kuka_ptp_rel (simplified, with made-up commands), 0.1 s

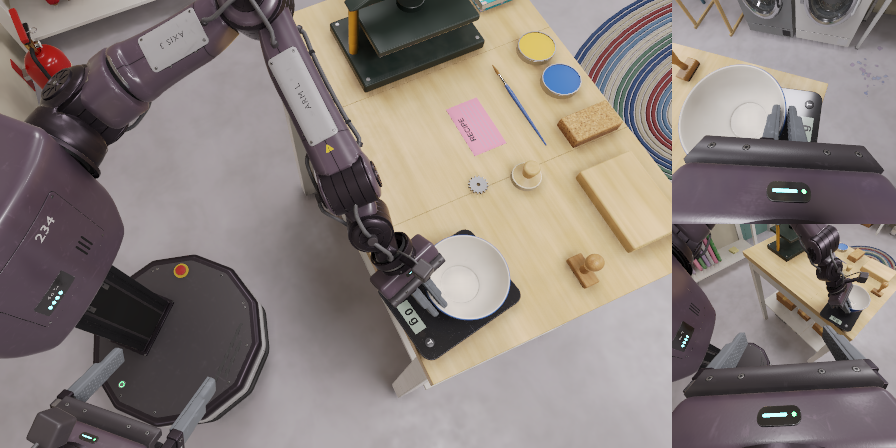R joints 102 64 -58 121 -66 46 -100, 378 -73 347, -1 78 -62, 99 8 9, 110. L joints -62 137 46 99 -28 -11 -68, 663 189 82, 67 -20 -72, -46 -87 -18, 10. Torso joints 674. Camera 604 -41 935, -17 33 -93, 93 37 -4

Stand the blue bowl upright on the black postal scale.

L: PTP_REL {A1 -0.37, A2 0.12, A3 -0.16, A4 -0.12, A5 0.40, A6 -0.22, A7 -0.08}
L: GRIP(0.1)
